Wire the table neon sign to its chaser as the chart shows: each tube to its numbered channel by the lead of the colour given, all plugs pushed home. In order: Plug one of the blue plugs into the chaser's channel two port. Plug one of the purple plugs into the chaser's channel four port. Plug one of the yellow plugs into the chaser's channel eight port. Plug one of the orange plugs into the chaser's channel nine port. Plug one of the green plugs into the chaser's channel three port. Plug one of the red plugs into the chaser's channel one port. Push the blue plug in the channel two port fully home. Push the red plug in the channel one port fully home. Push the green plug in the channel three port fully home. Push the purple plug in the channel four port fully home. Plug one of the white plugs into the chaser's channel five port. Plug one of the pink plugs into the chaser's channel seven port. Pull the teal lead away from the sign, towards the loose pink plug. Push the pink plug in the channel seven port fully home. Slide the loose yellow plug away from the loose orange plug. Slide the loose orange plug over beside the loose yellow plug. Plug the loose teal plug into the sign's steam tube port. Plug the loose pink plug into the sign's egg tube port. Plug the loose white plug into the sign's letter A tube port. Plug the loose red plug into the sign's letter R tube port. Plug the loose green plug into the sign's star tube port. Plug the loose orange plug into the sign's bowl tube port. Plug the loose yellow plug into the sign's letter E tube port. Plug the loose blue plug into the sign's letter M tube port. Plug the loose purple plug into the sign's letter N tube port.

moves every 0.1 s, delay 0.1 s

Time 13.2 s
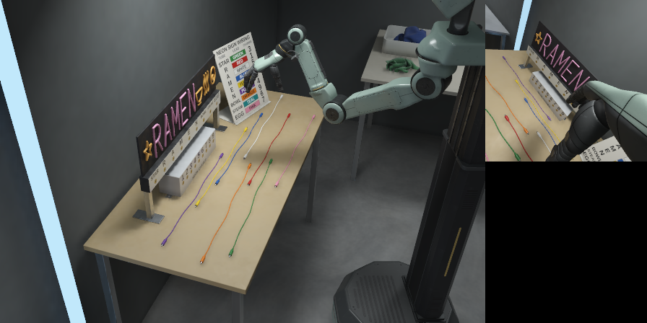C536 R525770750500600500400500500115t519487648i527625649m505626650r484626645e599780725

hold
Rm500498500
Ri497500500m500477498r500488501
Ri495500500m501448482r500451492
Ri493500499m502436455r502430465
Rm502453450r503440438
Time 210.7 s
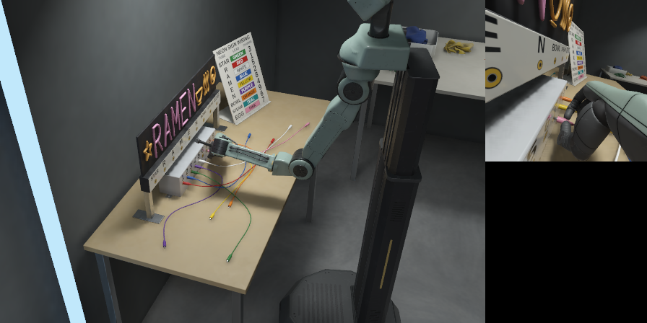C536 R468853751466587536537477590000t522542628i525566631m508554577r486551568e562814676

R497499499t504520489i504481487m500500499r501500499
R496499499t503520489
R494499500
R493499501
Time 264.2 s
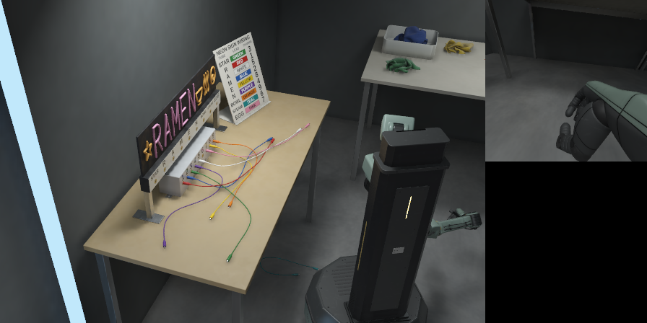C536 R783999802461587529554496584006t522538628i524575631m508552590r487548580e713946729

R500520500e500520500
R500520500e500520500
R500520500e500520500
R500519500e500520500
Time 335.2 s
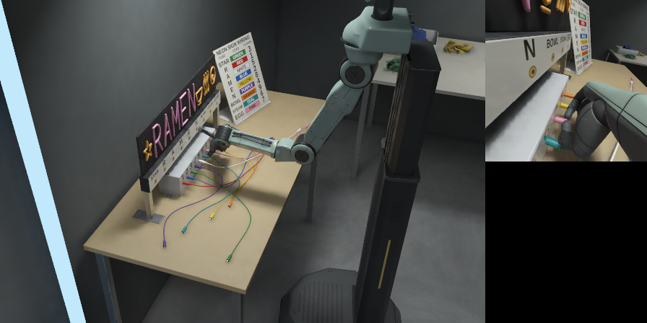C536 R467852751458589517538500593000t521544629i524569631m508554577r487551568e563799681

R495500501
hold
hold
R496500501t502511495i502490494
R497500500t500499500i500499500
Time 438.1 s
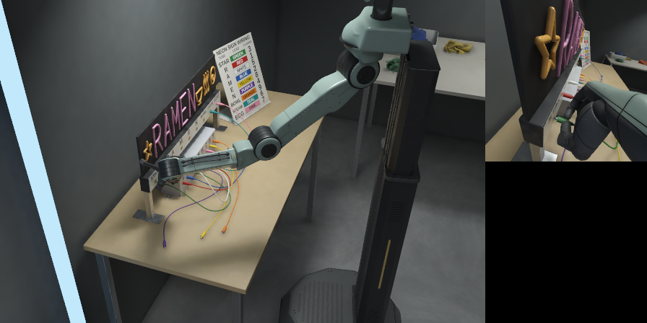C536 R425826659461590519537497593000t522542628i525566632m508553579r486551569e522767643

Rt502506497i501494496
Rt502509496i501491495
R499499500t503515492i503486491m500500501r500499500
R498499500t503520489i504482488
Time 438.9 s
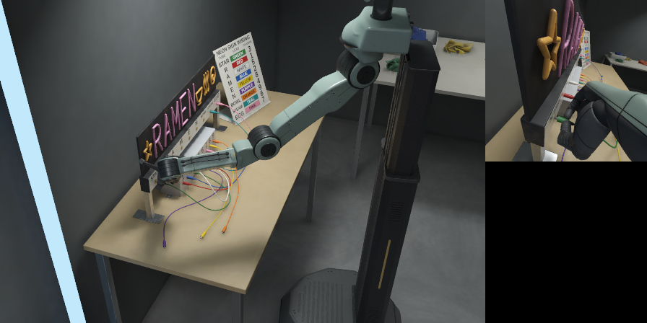C536 R425825659461590519537497593000t522543628i525567632m508554576r486551568e521766643

R493498502
R491498502
R490499502
R490499503
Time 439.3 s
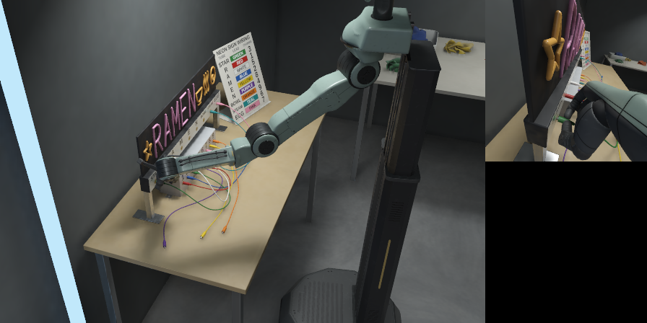C536 R423825659461590519537496593000t521544628i525567632m508554576r486552568e519763642

hold
hold
R497499500
R499499500
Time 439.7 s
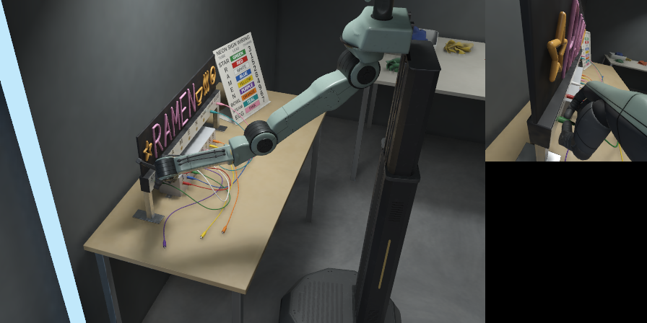C536 R422825660461590519537496593000t521544628i525567632m508554576r486552568e518761642

Rt506519490i504480487
hold
hold
Rt503510495i502489494
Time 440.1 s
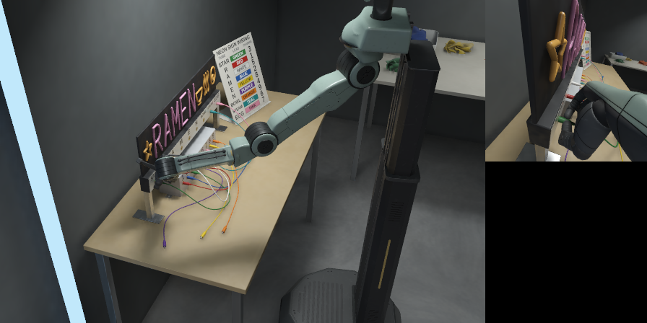C536 R423825660461590519537496593000t521544628i525567632m508554576r486552568e518763642

Rt500500499i500499500
R499500500t500499500i500501500
hold
Rt500499500i500501500
Rt500498500i500501500
Rt500494500i499505499m500500501r500500501
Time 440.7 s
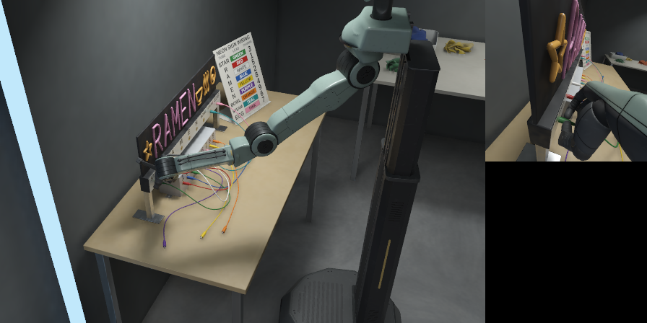C536 R422825660461590519537497593000t521543628i525568632m508554576r486552568e518762642

Rt501492500i499511498m500499506r500498505
Rt501490500i498514498m500500507r500499506
Ri499508499m500500507r500499506
Rt501497501m500500507r500499506
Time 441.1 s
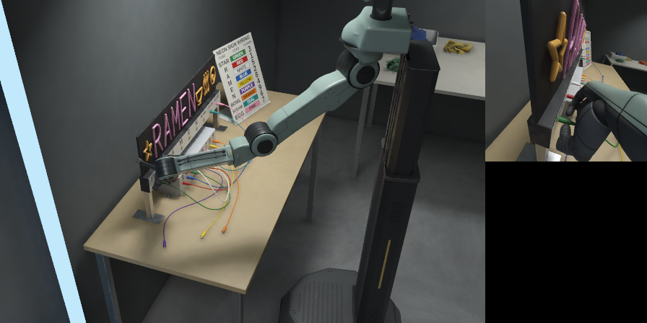C536 R422825659461590519537497593012t521534628i523579630m508553581r486550572e518762642

Ri500499500m500499506r500499505
Rr500499504
Rt500501500m500500502
R500499500
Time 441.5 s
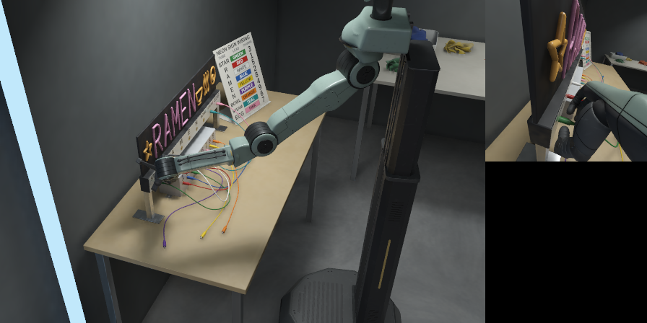C536 R422825659461590519537497593016t522531629i523581630m508552589r486549579e518762642

R500497500
R501493500
R503490499
R507488498500499500500
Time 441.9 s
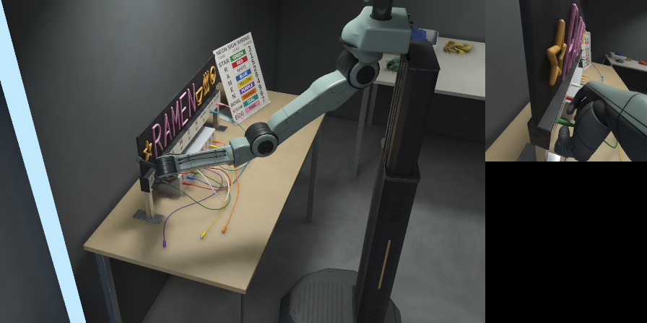C536 R423823659461590519537497593016t522532629i523581630m508553589r486549579e519763643

R514487496500498500500
R520489494500497500500
R524493493501496500500
R526496494501494500500
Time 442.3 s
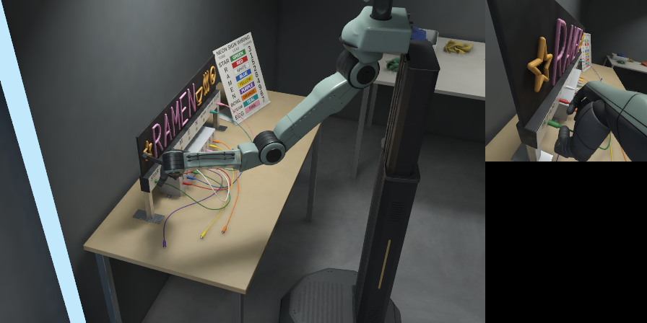C536 R429818657460590517534497594016t522532629i523581630m508553589r486549579e526772643

R528497494500493501500
R531499493500491501500
R534500493501489501500
R537502493501488501500
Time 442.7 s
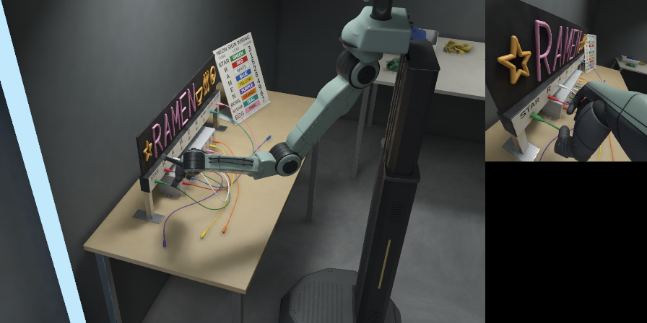C536 R442817654457590512522497598015t522532629i523581630m508553589r486549579e541786645

R540503491501487500500
R542507491501486500500
R542512491500486501500
R540517491500486501500
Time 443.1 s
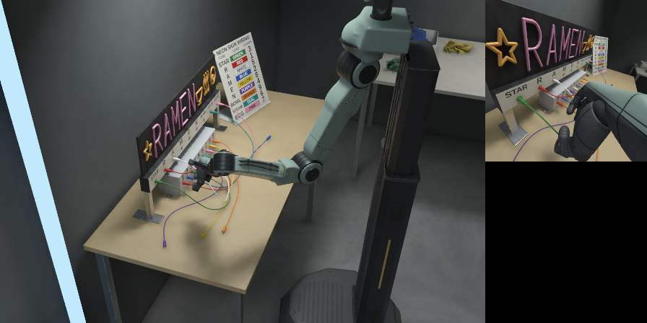C536 R460819650454589504501496600015t522532629i523581630m508553589r486549579e561798649

R539521491500485501500
R538524492500485501500
R537527493500485501500
R533530494499485501500
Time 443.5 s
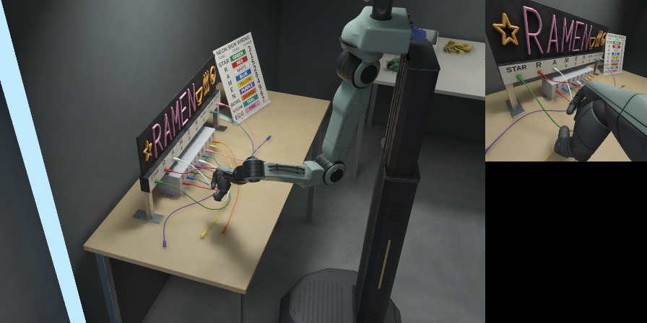C536 R477828646453588493479496598015t522532629i523581630m508553589r486549579e584806658

R529535494499485501500
R522538495499485501500
R515540496499486501500
R508538497500490500500
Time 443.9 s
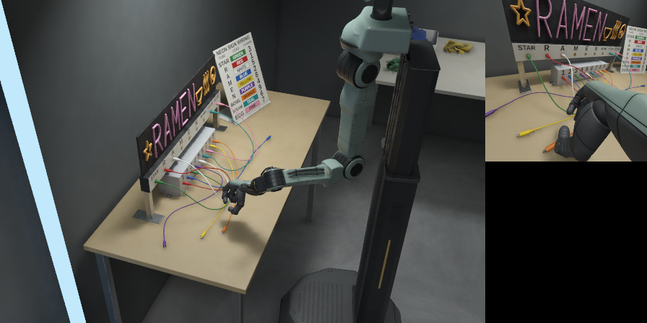C536 R489844643455587482457496590015t522532629i523581630m508553589r486549579e604807669

R502532496500493500500
R498523496
R497514497
R498506498
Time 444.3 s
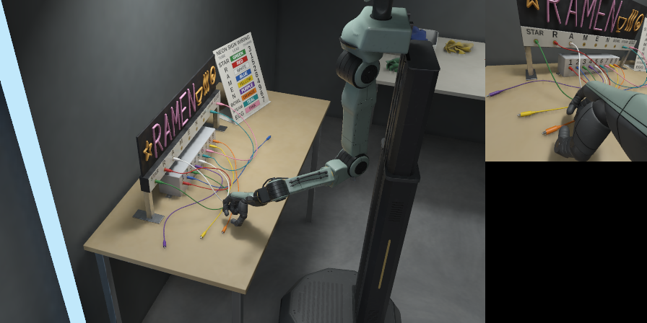C536 R489856641456587478449496586015t522532629i523581630m508553589r486549579e608807671

hold
hold
R499500500
R498502499
R496504497
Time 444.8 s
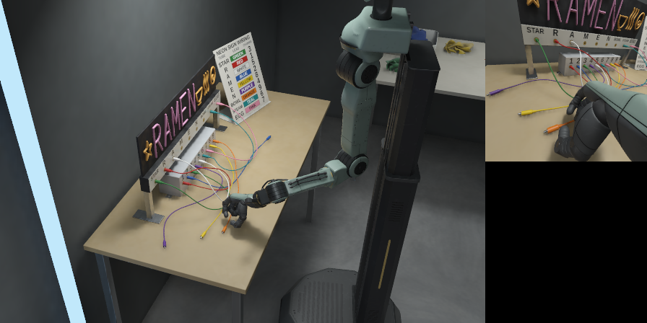C536 R489857641456587478449496586015t522532629i523581630m508553589r486549579e608807671

R493507495499499500500
R491509494
R492510494
R494511495
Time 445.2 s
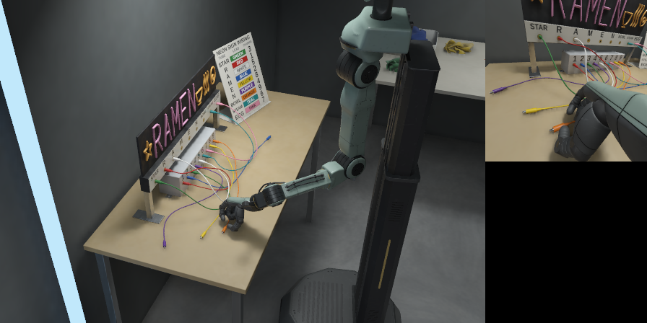C536 R486861638457587477449497586015t522532629i523581630m508553589r486549579e605807670

R497510497
R499508499
R500505501
R500503501
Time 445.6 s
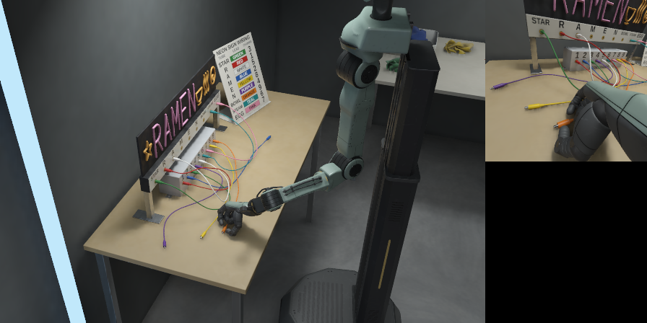C536 R485865637457587477449497586015t522532629i523581630m508553589r486549579e603807668

hold
R500502500
hold
hold
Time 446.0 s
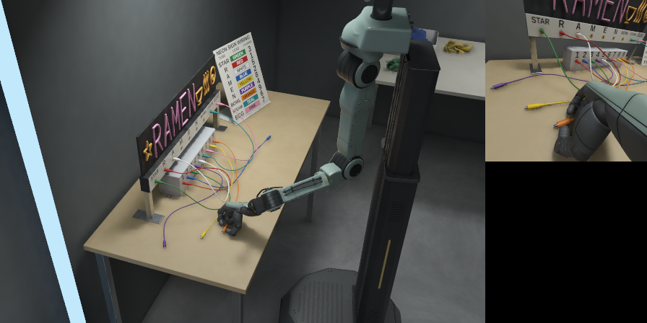C536 R485865637457587477449497586015t523533628i523581630m508553589r486549579e603807668

Rt499499500
Rt499502500i500497500
Rt500504500i501495500
hold
Ri501495500
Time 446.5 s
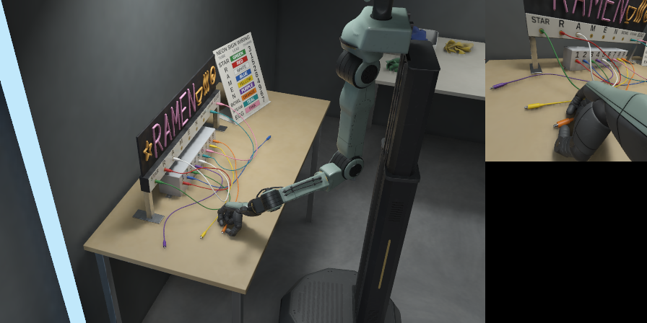C536 R485865637457587477449497586013t523534628i523578630m508553589r486549579e603807668

Rt499502500i500495500
Ri500495500
Rt499502500i500495500
Rt499503500i500495500
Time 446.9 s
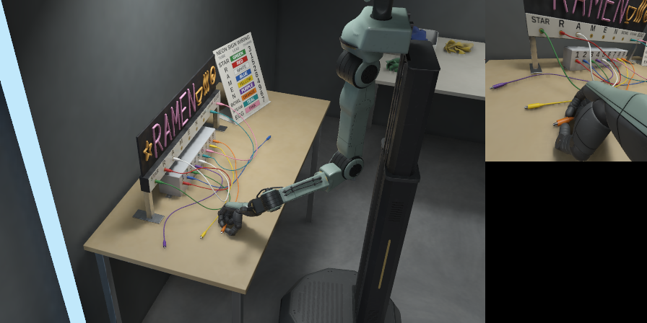C536 R485865637457587477449497586007t523537628i524573630m508553589r486549579e603807668

Rt499503501i500501500
Rt499500500i500499499
Rt500503499i501496498m500500498r500500498
Rm500500496r500500496
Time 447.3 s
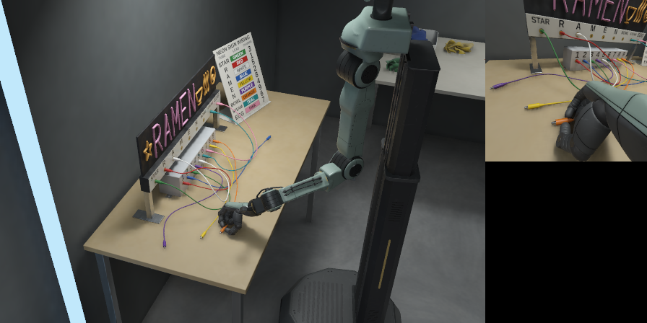C536 R485865637457587477449497586003t523539629i524571630m508553589r486549579e603807668

hold
Rt500503499i500497499m500500496r500500497
Rt500504499i500496499m500500496r500501497
Rm500500496r500501497
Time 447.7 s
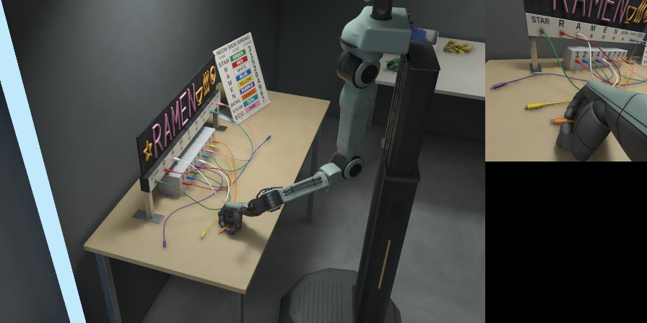C536 R485865637457587477449497586001t523540628i525567629m508553585r486549575e603807668

Rt500505498i501495498m500500496r500501497
Rt500506498i501494498m500500497r500501497
Rt500507498
R500500500t500508497i501493497
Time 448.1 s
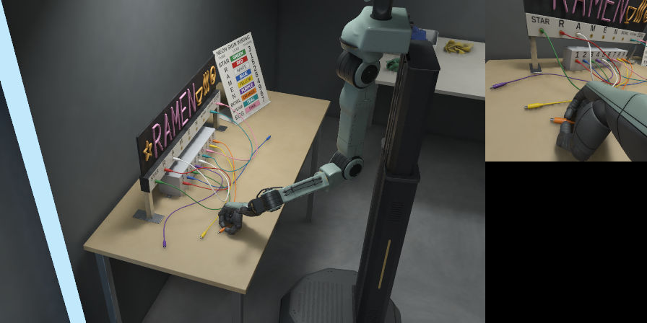C536 R485865637457587477449497586000t523541628i525566630m508553580r486550571e603807668

Ri501492497
Rt500509496i501491496
Rt501510496i502491496
Rt500511496i502490495
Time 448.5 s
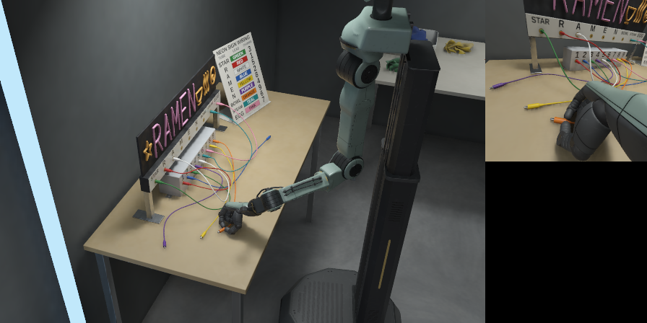C536 R485865637457587477449497586000t523541628i525566631m508553579r486550570e603807668

Rt500512495m500501499
Rt500510495i501492495m500501500
Rt500502499i500501498m500500502r500499504
Rt500494500i499511499m500499508r500499507
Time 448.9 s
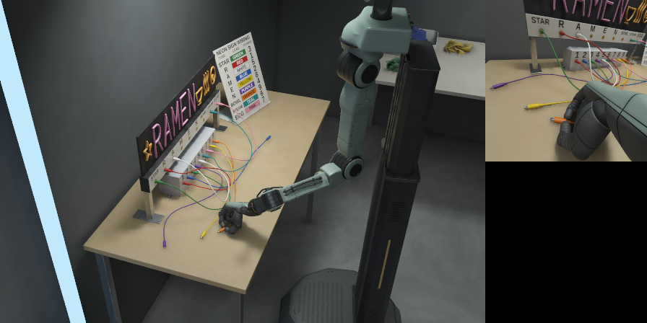C536 R485865637457587477449497586000t523542629i525566631m508554579r486550570e603807668

Rt499490500i498514500m500499505r500499507
Rt499489501i498513501r500499507
Rt499491501i499506501m500500505r500499506
Rt499494501
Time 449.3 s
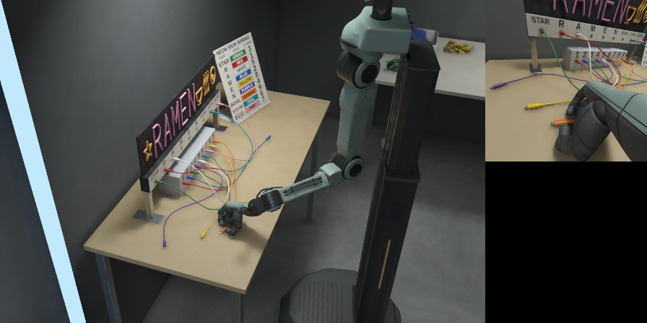C536 R485865637457587477449497586013t523534628i523579630m508553585r486549578e603807668

hold
hold
Rt499498500
Rt499499500r500500499
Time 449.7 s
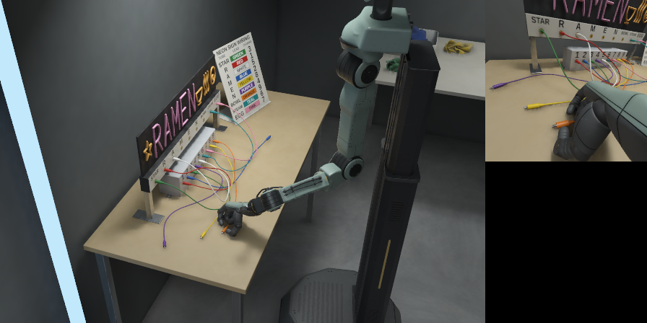C536 R485865637457587477449497586018t522530629i523581631m508552589r486548582e603807668

hold
R500500500t499500501
R500498500r500500499
R501494500t499501500r500500499
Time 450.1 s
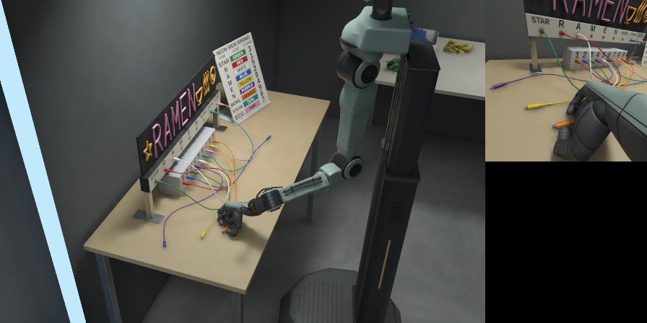C536 R485865637457587477449497586018t522530628i523581631m508552590r486548581e603807668

R501489501t500502500r500500499
R503485503
R506481504
R507479505
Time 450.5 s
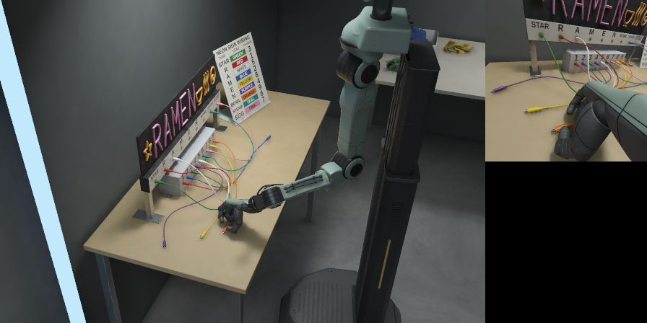C536 R485861638457587477449497586017t522531629i523581631m508552590r486548580e604807669

R507481505
R506485505
R504489503
R502494502
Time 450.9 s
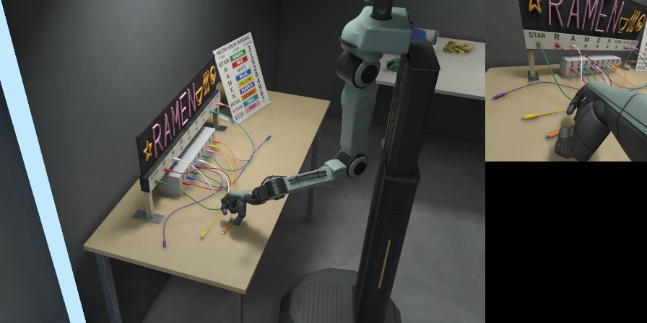C536 R489852640457587477448497586016t522531629i523581631m508552590r487548580e608807671

hold
hold
hold
R499503499
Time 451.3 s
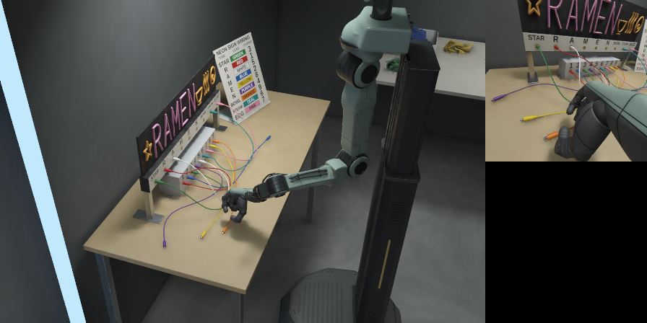C536 R489851641457587477449497586016t522531629i523581631m508552590r487548580e608807671

R498506497
R496510496500501500500
R494514494501502500500
R494516493501502500500
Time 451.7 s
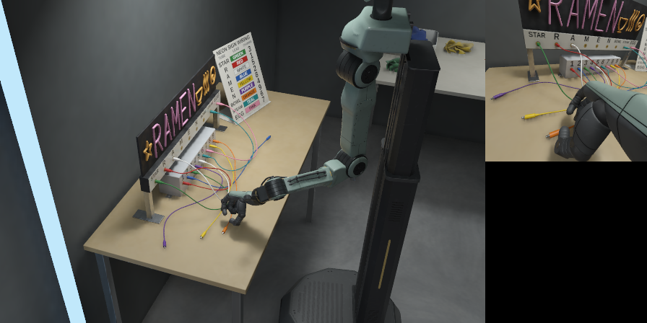C536 R488854640456587478450497586016t522531629i523581631m508552590r487548580e607807671

R494516493500502500500
R494516495
R495514496500501500500
R498512498
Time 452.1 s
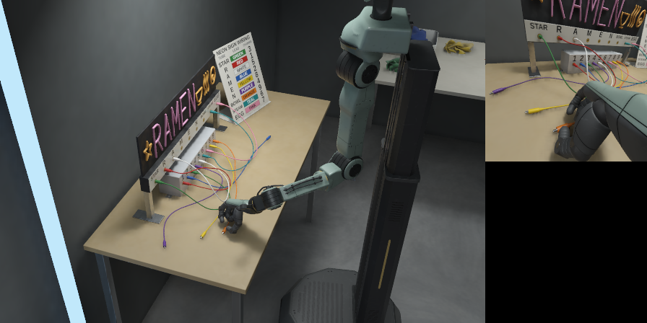C536 R485862637456587479452496587016t522531629i523581631m508552590r487548580e602807668

R500510499
R500507500
R500503500
R500503500
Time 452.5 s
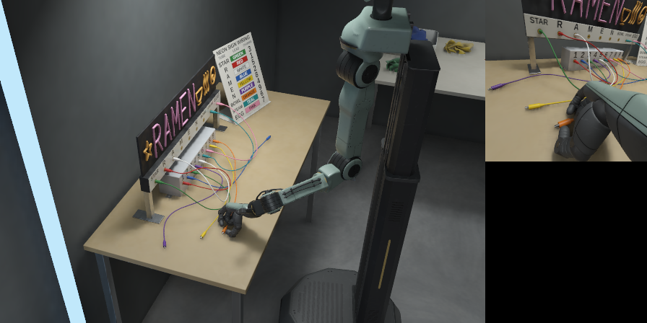C536 R485865636456587479452496588016t522532629i523581631m508552590r487548580e601807667

hold
hold
hold
hold
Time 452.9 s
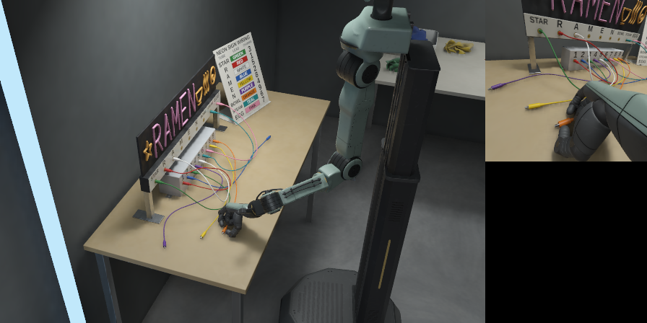C536 R485865636456587479452497588015t522532628i523581631m508552590r487548580e601807667

Rt500502501i501496500
Rt500503501i501495500
Ri501494500
Rt499503500i500495500
Ri500495500
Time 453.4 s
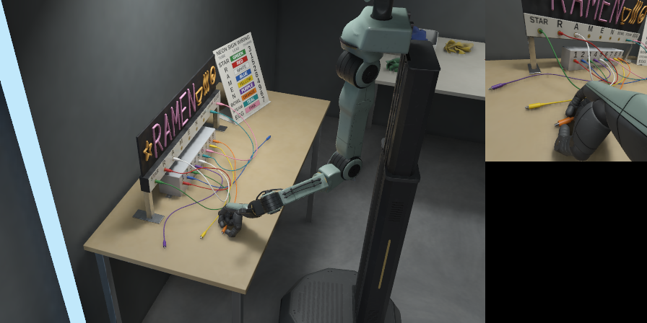C536 R485865636456587479452497588010t523534629i524576631m508552590r487548580e601807667

Rt499503500i500495500
Ri501494500
Rt499503500i500500499
Rt499500500i500499499r500500499
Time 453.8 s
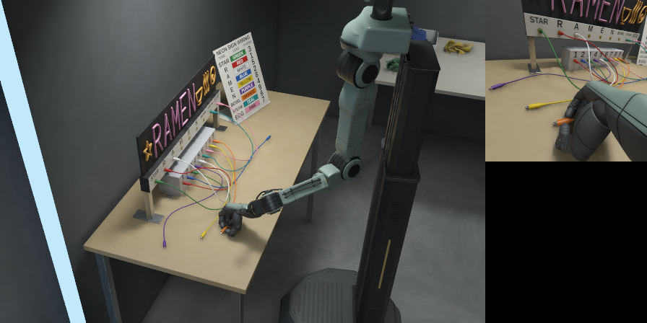C536 R485865636456587479452497588005t523537628i524570631m508552590r487548580e601807667

Rt500503499i501497498m500500497r500500497
Rt500506498i502492497m500499496r500500496
hold
Rt500506498i501494498m500500496r500500496
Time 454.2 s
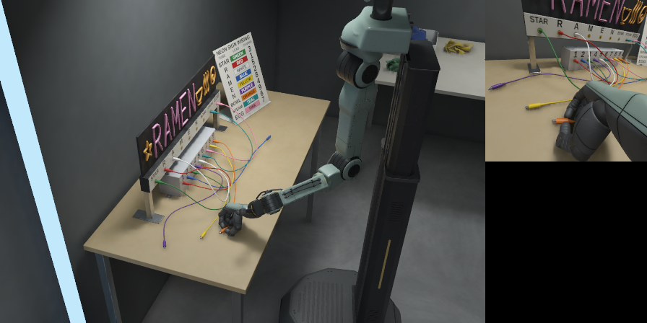C536 R485865636456587479452496588000t523540627i525567629m508552586r487548577e601807667

Ri500494498m500500496
Rt499506498m500500496r500500497
Rt500506498i501494497m500500496r500501497
Ri501493497m500500496r500501497
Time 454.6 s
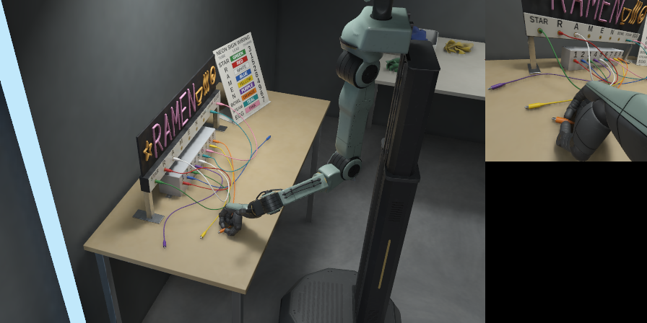C536 R485865636456587479452496588000t523541628i525566630m508552582r487548573e601807667

R501500501t500507498m500500496r500501497
R501497501
R503493503501501500500t500506498i501494498m500501498r500501498
R506489505501503499500t500504499i501496499r500501498
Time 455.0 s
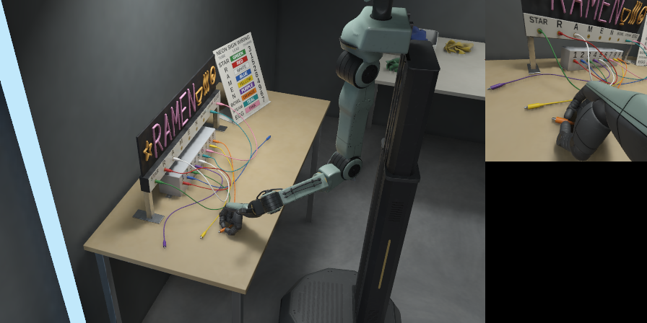C536 R485865637456587480452496588000t523541628i525566630m508552577r486549570e601807668

R513488510503506498500t500503499m500502500r500502499
R519487515505509496500m500501501r500501500
R523488520506512495500
R526490522507515494500t500505498i501496498
